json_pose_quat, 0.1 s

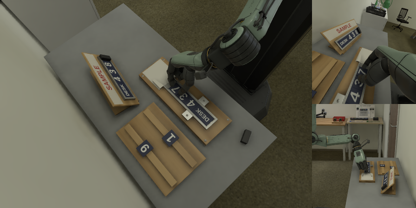R 465 17 844, 37 11 -92, 3 -99 -11, 13, tips 19 33 149, 20 79 150, 8 52 89, -13 49 80. Base. Camera 665 256 1457, -16 -35 -92, -80 59 -9
{"arm": {"position": [0.465, 0.017, 0.844], "rotation": [0.058, -0.980, -0.004, -0.188], "gripper": 0.013, "thumb": [0.019, 0.033, 0.149], "index": [0.020, 0.079, 0.150], "middle": [0.008, 0.052, 0.089], "ring": [-0.013, 0.049, 0.080]}, "base": [0.000, 0.000, 0.000]}

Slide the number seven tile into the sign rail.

{"arm": {"position": [0.464, 0.020, 0.844], "rotation": [0.058, -0.981, -0.004, -0.187]}}
